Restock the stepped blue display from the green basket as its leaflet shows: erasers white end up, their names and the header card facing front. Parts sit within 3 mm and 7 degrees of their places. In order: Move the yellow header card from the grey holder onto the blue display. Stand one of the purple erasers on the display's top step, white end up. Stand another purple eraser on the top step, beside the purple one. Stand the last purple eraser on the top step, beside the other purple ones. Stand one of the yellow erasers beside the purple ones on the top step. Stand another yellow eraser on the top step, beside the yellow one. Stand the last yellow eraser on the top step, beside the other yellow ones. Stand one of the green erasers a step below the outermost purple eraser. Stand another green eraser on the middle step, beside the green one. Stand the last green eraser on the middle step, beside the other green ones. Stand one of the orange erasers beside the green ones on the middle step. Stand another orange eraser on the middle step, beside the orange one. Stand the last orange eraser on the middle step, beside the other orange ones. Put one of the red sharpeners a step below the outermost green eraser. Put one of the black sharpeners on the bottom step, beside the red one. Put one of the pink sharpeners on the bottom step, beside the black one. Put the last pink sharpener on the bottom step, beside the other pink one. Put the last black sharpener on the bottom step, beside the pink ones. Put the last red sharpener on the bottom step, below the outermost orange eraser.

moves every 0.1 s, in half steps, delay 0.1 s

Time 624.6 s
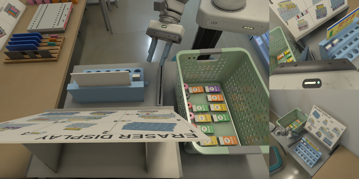C560 R510605334465563430416513553036e571495412

R568476484520526483500
R566480486520526483500
R568488487520526480500
R568496487520526480500
R566510488520526480500
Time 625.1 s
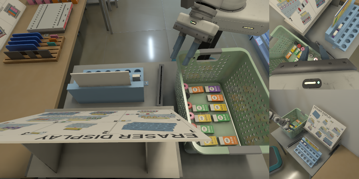C560 R530599330463581455437514577036e589489414

R562522489520524480500
R556536491522524479500
R551546492521524477500
R548554492521524477500
R544558492521522477500
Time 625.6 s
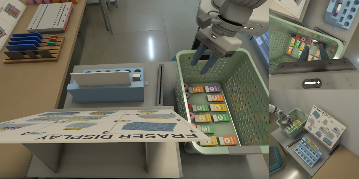C560 R544608328471593478457508590036e590492406

R542560493519522476500
R542562496519522476500
R543562501519522476500
R541562502519522476500
R540564507518520474500
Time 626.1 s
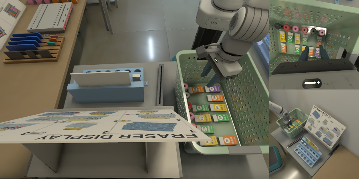C560 R557627327493600502480496598036e585503387

R542564513518520474500
R540562520517522475500
R538560524517520475500
R532552523515516479500
R527542520513514483500
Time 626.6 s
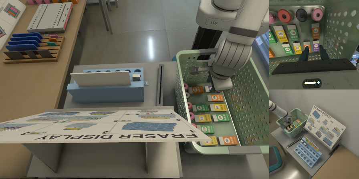C560 R567643332517597517496483598036e580514376

R521528515508510487500
R512516509504506492500
hold
hold
R500500500
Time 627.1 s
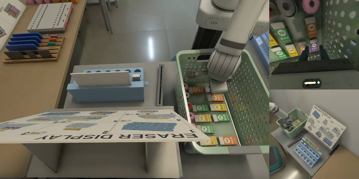C560 R570648334524595520500479598036e578517373

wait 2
R498508504
R498516507
R499520506
R499520506
R501520504
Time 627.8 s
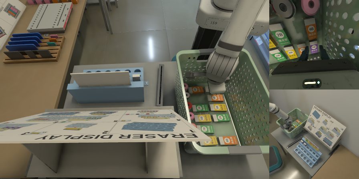C560 R570651335524595520500479598036e577519372

R500518503
R500514503
R500508503
R500504500
hold
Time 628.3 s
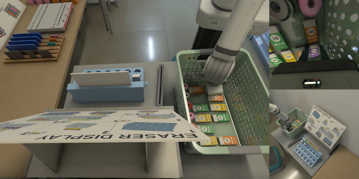C560 R570655336524595520500479598036e576522370

hold
R500500500500500500464
hold
hold
hold
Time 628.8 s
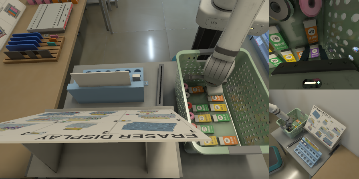C560 R570655336524595520500479598028e576522370

hold
hold
R501476494
R497450490
R488426484496496505500
R473412480491492512500
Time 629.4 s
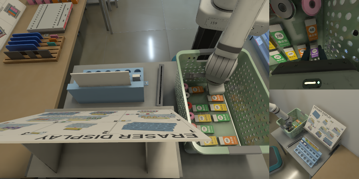C560 R570648334523595520500479598027e578516375

R459404481487486517500
R448404484485484524500
R440408490483482527500
R438414496481480529500
R437418502481480529500
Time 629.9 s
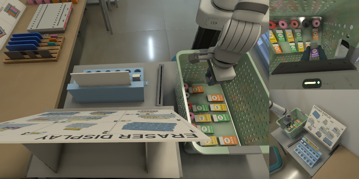C560 R556623330502600508488492599027e584501391

R437422502481482529500
R435426503481482529500
R434428504481480529500
R433434507481480529500
R430440507483482527500
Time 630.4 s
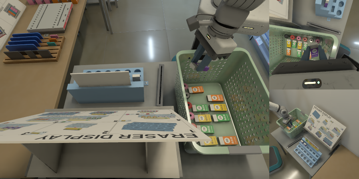C560 R539602331476596488471504595027e588492407

R428450506483480527500
R422462506481480529500
R416478507480478527500
R414492509482478526500
R410504509483476525500
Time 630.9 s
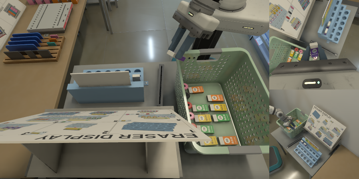C560 R520592332459585468453510588027e588489414

R410512509483476525500
R408516511481476524500
R410518509481476524500
R411518511482476523500
R413520510482474523500
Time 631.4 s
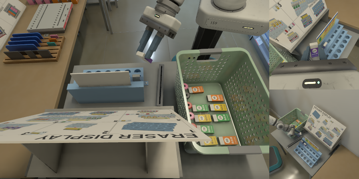C560 R494595335451566443430509571027e572494413

R417524509481474524500
R422526508479474523500
R429528508480474520500
R438532506481474519500
R450538502480472517500
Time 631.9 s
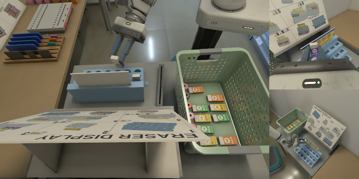C560 R474601337456546423415505552027e554504412

R463546500481470514500
R480552497483472510500
R496550495486474508500
R504540495489480506500
R504528495492486503500
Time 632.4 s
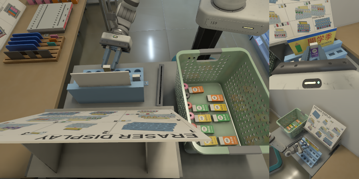C560 R466615337476527407403500525027e531526412

R502516496496492501500
R503508498
hold
hold
hold
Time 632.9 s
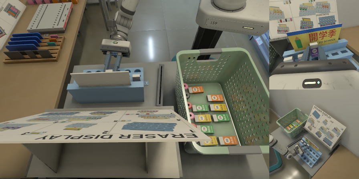C560 R467618336480524405402500520027e529529412

R500510503500500503500
R501520504499502506500
R501520504
R503514500
R501512502
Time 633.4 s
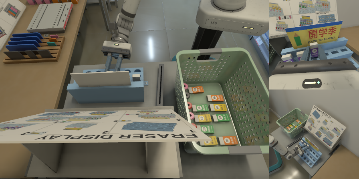C560 R467622336479523405402497521027e528531411

R500514500
R500516500
R500520500
R500518500
R500516500
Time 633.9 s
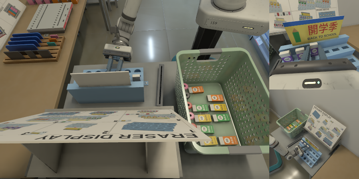C560 R467627336479524405402498521027e526535411

R500508500
hold
hold
R500500500500500500510
hold
hold
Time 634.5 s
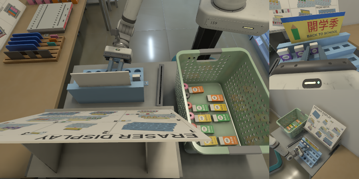C560 R467628336479523405402498521029e525536410

hold
hold
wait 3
R507484520
R513466535
R534450529505508494500
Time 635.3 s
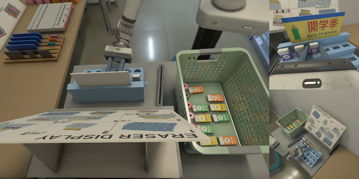C560 R468627338479524405402498521037e526534411

R559444509510516487500
R577446483514522485500
R581454468517526483500
R582462457519526481500
R585464454519524481500
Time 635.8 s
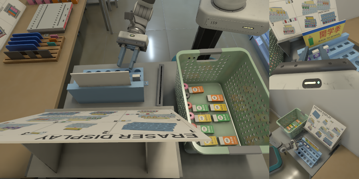C560 R485613337466537414408506539037e550509409

R587466453517524480500
R586466451516522478497
R588468450515520476500
R588470450515520474497
R589472449514518472500
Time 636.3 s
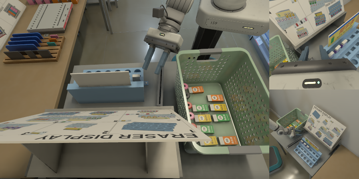C560 R509604324458558430421516560034e575496406

R588474447513516470500
R586482449513516468500
R582492449513518468500
R578508450515518469500
R573526451515516469500
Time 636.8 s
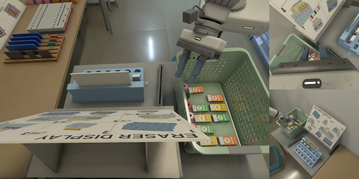C560 R530599311466575443437527573034e585493405

R562544452513516470500
R550560453514518472500
R538572454516520471500
R533580453516520471500
R528586454514518472500
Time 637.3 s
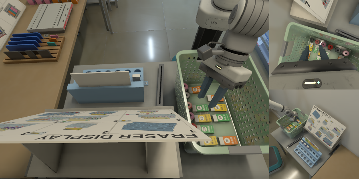C560 R545612298480589460460530586034e585502389

R525588457513518470500
R521592457513518470500
R517592460510516470500
R515582464507514472500
R511566472506512478500
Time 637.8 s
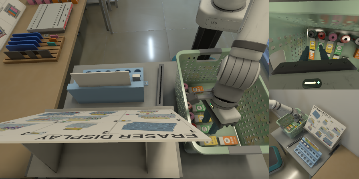C560 R552639285502597474485526596034e577526367

R506546481504508485500
R504530489502504489500
R502514496
hold
hold
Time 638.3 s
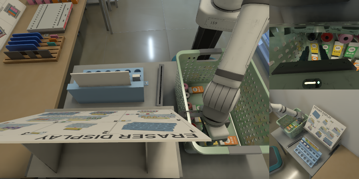C560 R554648281512597477493524597034e574534362

R500506497
R501512494
R502518493
R501518494
R500518497
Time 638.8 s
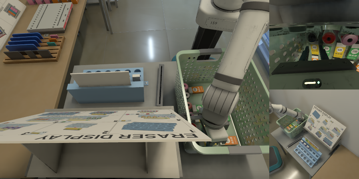C560 R554651280512597477493524597034e574536361

R500518497
R500512497
R500506500
hold
R500502500
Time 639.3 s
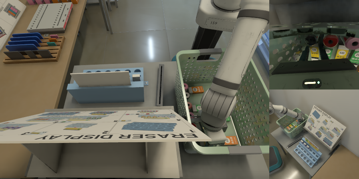C560 R554655280512597477493524597034e574539360

R500500500500500500466
hold
hold
hold
hold
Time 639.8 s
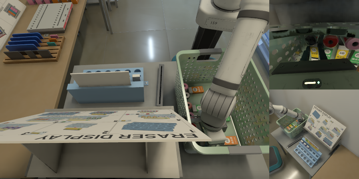C560 R554655280512597477493524597027e574539360

hold
R499478506
R500452513
R504424522499500506500
R504412529497498512500
R497404537493494520500
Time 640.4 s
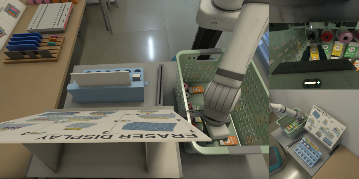C560 R554646282510597476493524597027e575531364

R486404545489490528500
R478408548485488531500
R474414549484488532500
R468420551483488530500
R465424551480486527500
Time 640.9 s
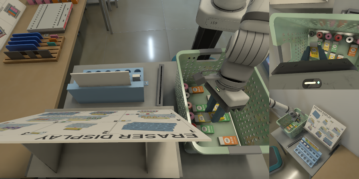C560 R549618295487592463475533591027e584504386

R462428550480484527500
R460434550480486530500
R456440548480486530500
R451444544480486527500
R444450539481488529500
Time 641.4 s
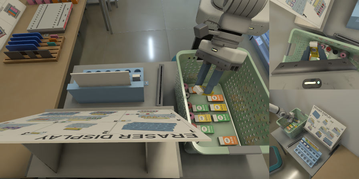C560 R540602307472579445455540580027e587494402

R438458534480488530500
R433466524481488531500
R431470514481488531500
R428476506483488530500
R424480499481486529500
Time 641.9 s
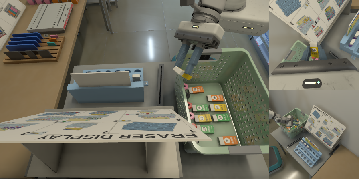C560 R524591315460557428435537566027e585491411

R422480496480482527500
R422482496479480525500
R422482498479476523500
R421484504480474520500
R421486514481472519500
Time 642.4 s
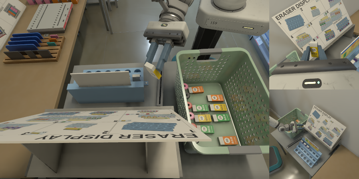C560 R503585314463533413416529546027e570497408

R422486523483472517500
R422488536485470516500
R422494546486468515500
R423502554487468517500
R424514559489468516500
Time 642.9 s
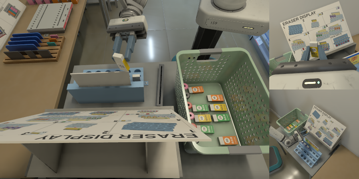C560 R479583323489514402403518514027e544512413

R428534554491468514500
R431554544494470515500
R441576528495474514500
R455590516498478511500
R465592506500484510500
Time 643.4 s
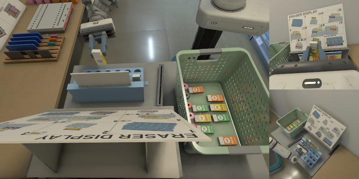C560 R462594335514508401401506487027e525533416

R474584502500488507500
R484564502501492504500
R491546502502496503500
R496524501
R497510500
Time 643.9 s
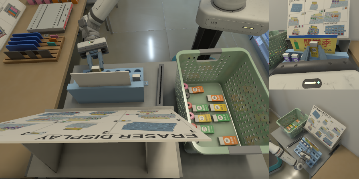C560 R456614336524510403403500476027e515556415

hold
R500500500500498500500
hold
hold
R500508503497500500500
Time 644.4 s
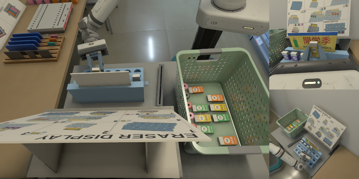C560 R456616336525511404403500475027e515557415

R498516504496498498500
R498528504
R500534500
R500528500
R500518500
